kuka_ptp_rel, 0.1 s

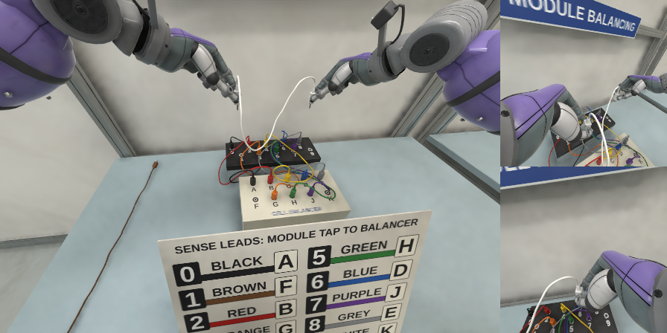R joints 103 59 -66 104 -107 58 -105, 588 -167 320, 16 62 -77, 97 -24 0, 2, tips 16 34 124, 16 56 126, 6 45 62, -10 43 55. L joints 115 51 -72 115 85 -59 75, 489 32 366, -8 -64 -76, -99 12 1, 1, tips 15 -36 124, 16 -58 126, 7 -45 62, -10 -43 56. Torso joints 469. Base. Head 0 46. Camera 149 0 508, 70 0 -72, 0 -100 0

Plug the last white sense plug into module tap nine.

R: PTP_REL {A1 -0.19, A2 0.02, A3 -0.04, A4 -0.24, A5 0.02, A6 -0.25, A7 -0.27}
R: GRIP(0.5)
L: PTP_REL {A1 -0.18, A2 -0.51, A3 -0.16, A4 0.10, A5 -0.50, A6 0.18, A7 0.38}
L: GRIP(0.0)
